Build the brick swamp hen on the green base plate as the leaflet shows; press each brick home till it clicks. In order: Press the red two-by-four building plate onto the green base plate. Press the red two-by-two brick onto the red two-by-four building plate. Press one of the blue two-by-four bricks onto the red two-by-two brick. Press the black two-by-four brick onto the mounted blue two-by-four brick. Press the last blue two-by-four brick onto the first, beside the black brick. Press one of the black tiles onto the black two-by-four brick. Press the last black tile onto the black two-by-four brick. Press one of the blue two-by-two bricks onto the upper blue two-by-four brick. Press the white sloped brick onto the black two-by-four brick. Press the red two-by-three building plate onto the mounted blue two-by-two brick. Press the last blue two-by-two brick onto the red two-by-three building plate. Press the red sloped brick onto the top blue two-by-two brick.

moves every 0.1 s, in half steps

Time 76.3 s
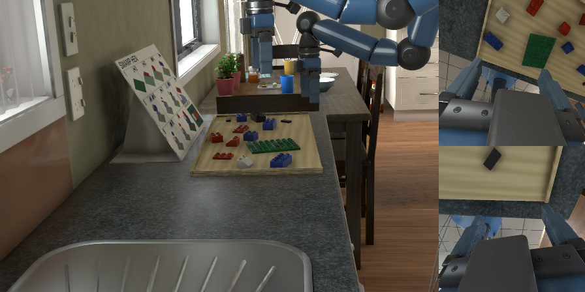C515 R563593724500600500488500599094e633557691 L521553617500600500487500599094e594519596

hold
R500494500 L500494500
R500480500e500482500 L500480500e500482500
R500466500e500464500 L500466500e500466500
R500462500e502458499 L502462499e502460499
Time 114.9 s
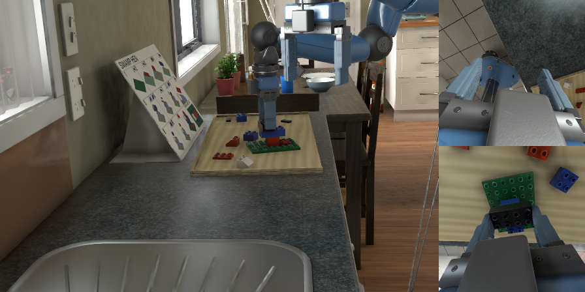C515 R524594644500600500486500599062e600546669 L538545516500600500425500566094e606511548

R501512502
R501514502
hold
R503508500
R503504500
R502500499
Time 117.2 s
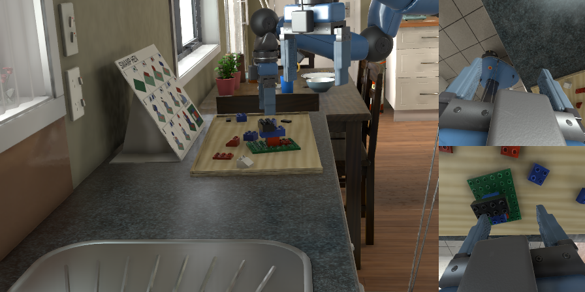C515 R525587657500600500493500600077e601547672 L537545516500600500425500566094e606511548

R515528614500524500500
R514534616502526499500
R514536616502528499500
R512536613501526502500
R514534602501522502500
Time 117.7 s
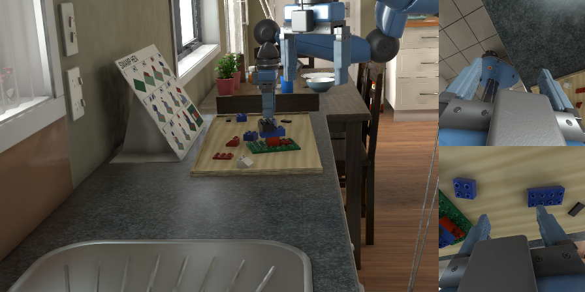C515 R529596688500600499518501598077e608549680 L537545516500600500425500566094e606511548

R511528589502518499500
R507520567502512499500
R505512544
R503506520
hold
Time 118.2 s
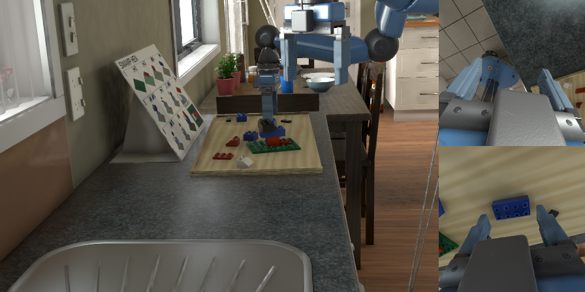C515 R531600701500600500525500597077e608549683 L537545516500600500425500566094e606511548

hold
hold
hold
hold
R498514501
R498530501
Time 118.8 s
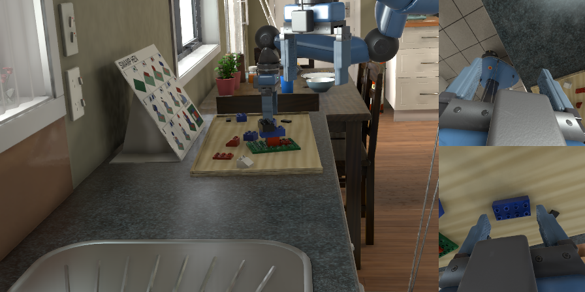C515 R530602701500600500525500597077e608549683 L537545516500600500425500566094e606511548

R500530500
R500522500
R500512500
hold
hold
R501500502500500500460
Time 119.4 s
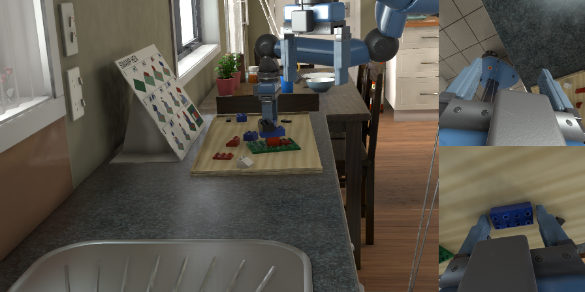C515 R530607701500600500525500597077e608549683 L537545516500600500425500566094e606511548

R500500500500500500460
R500500500500502500460
R500500500500500500460
R502500499500500500490
R502500499500500500490
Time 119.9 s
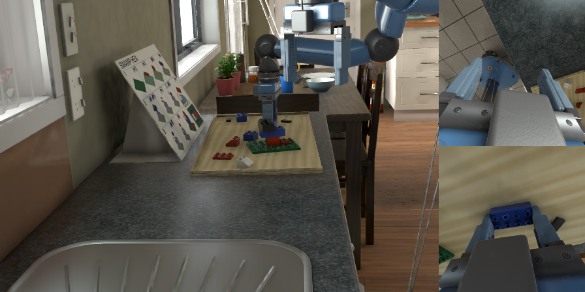C515 R530607701500600500525500597062e608549683 L537545516500600500425500566094e606511548

R500500500500500500490
hold
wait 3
R502486499
R501472492
R501462472500496500500
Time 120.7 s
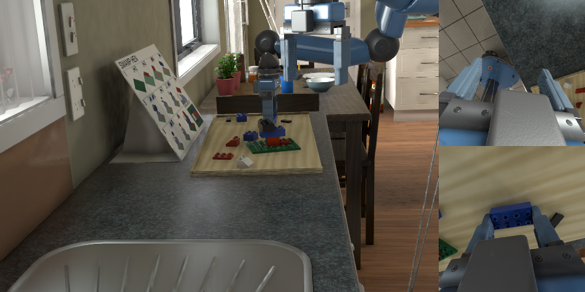C515 R530603700500600500525500597062e609549683 L537545516500600500425500566094e606511548

R502458446500492500500
R502458419500486500500
R503460400500480500500
R503462393500476500500
R503464393497474500500
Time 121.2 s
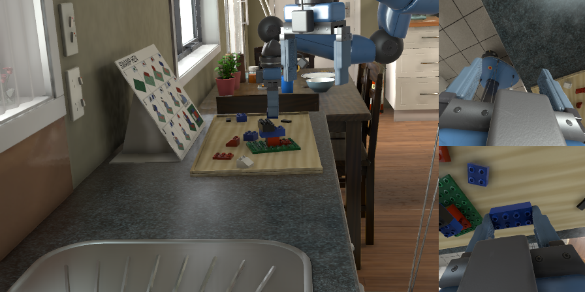C515 R531592675500600501508499600062e610550678 L537545516500600500425500566094e606511548

R502466392497472500500
R502470392499474498500
R502476402500478500500
R502484416498484501500
R502496439497490500500
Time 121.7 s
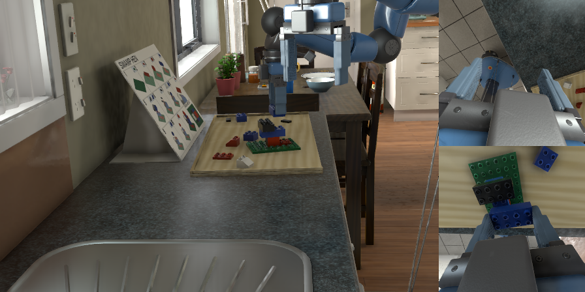C515 R532586649500600500488500599062e607549672 L537545516500600500425500566094e606511548

R500502460
R500504480500498500500
R499506496
hold
hold
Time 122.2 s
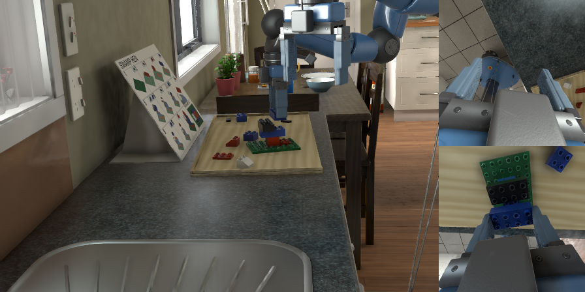C515 R532587646500600500486500599062e606548670 L537545516500600500425500566094e606511548

hold
R503504500
R506510501
R503514500
R500516500
R498514501
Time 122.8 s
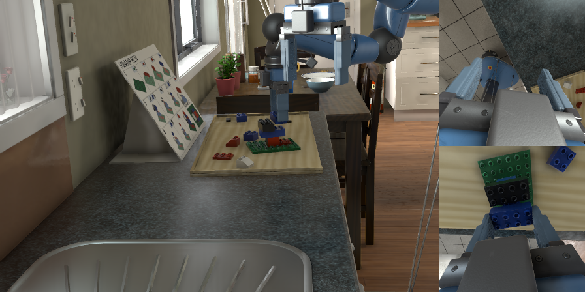C515 R532589646500600500486500599062e607549671 L537545516500600500425500566094e606511548

R498510501
R497506500
R499506498
R500506500
R501506502
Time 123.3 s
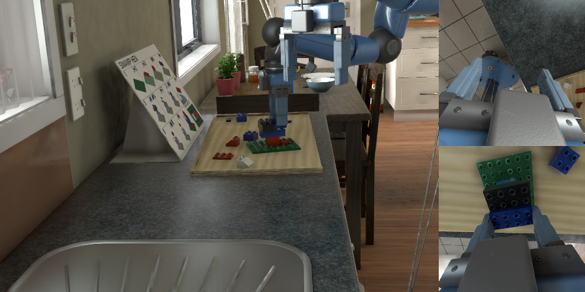C515 R532592645500600500486500599062e607549671 L537545516500600500425500566094e606511548

R501508502
R500510500
R500510500
R500512500
R500514500
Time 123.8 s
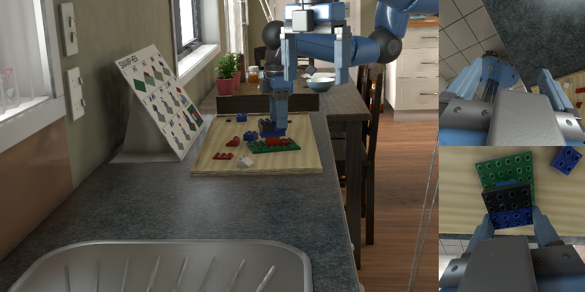C515 R532594646500600500486500599062e607549671 L538545516500600500425500566094e606511548

R500514500
hold
hold
R500510500
R500504500
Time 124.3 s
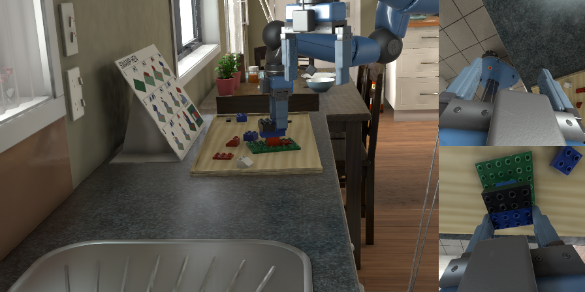C515 R532594646500600500486500599062e607549671 L538545516500600500425500566094e606512548

R500502500
R500500500
hold
hold
R500500500500500500510
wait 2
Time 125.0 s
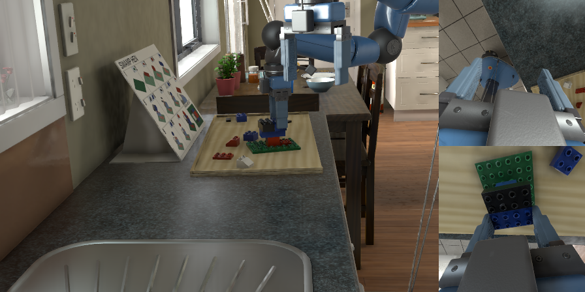C515 R532594646500600500486500599066e607549671 L537545516500600500425500566094e606511548

hold
hold
hold
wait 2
R502484499
R499470506
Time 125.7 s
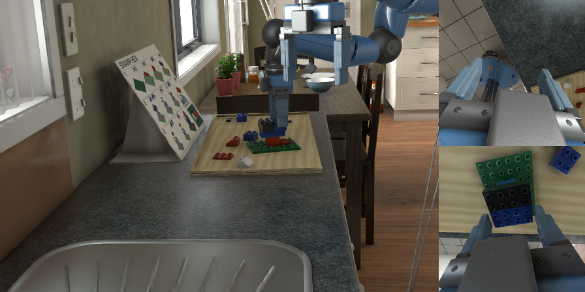C515 R532592646500600500486500599072e607549671 L537545516500600500425500566094e606511548

R488466531
R477472562500502500500
R466490592500504500500
R461510611500504500500
R458520618500506500500
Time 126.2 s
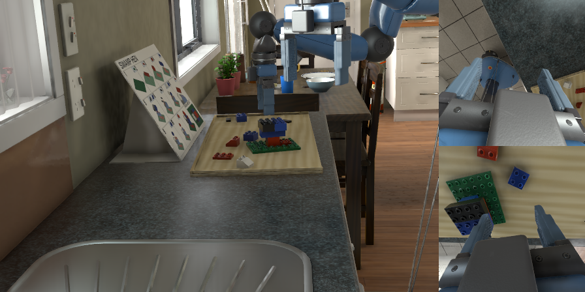C515 R524589667500600500489500599072e602548675 L537545516500600500425500566094e606512548

R457520619500506500500
R457520619501506502500
R457520617501508502500
R457520617503508500500
R457520619503508500500
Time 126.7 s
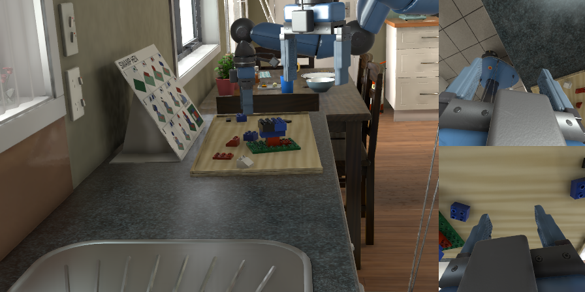C515 R512595700500600500496500600072e592544684 L537545516500600500425500566094e606512548

R457520619500508500500
R457520617500506500500
R460518610501504502500
R466516598501504502500
R474510572
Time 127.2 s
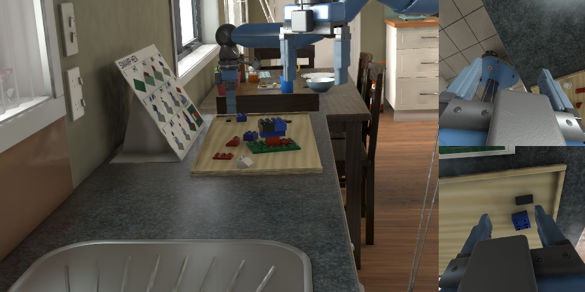C515 R501600729500600499501501600072e576532699 L537545516500600500425500566094e606512548

R482506546503502500500
R491502522
hold
hold
hold
